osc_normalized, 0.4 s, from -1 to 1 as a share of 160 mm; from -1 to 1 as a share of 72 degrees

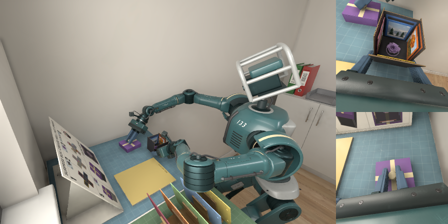R 669 -87 40, 46 58 -67, 79 -62 0, 18. L 481 -46 18, 52 -62 -58, -76 -65 0, 84. Base. Camera 402 742 624, 5 -90 -42, -100 -7 3

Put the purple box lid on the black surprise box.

[-0.012, -0.016, 0.185, 0.000, 0.000, 0.000, 1.00, 0.000, 0.000, 0.000, 0.000, 0.000, 0.000, -0.34, 0.000, 0.000, 0.000]
